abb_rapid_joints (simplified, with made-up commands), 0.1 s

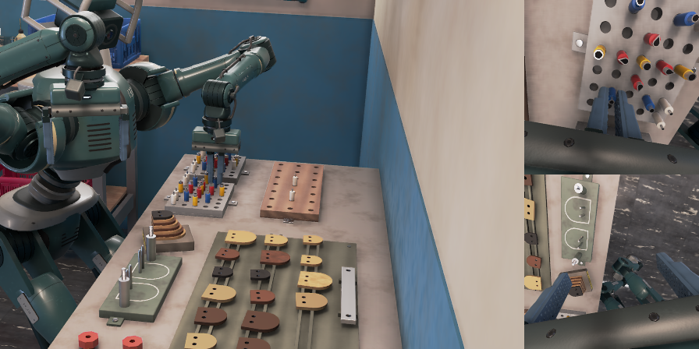R joints 151 60 -122 86 -63 114 -112, 397 -398 247, 0 0 -100, -71 -71 0, 110. L joints 117 36 -104 122 110 -80 15, 344 103 45, -1 0 -100, -92 -39 1, 10. Torso joints 257. Base. Camera 1211 -1290 640, -44 83 -33, 88 48 4
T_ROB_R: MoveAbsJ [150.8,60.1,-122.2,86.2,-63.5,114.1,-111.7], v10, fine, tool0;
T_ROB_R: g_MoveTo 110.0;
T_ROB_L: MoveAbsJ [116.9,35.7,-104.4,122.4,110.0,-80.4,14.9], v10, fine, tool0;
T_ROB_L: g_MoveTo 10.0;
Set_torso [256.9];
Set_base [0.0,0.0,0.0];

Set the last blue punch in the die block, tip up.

T_ROB_L: g_MoveTo 7.0;
Set_base [-0.1,0.1,0.0];
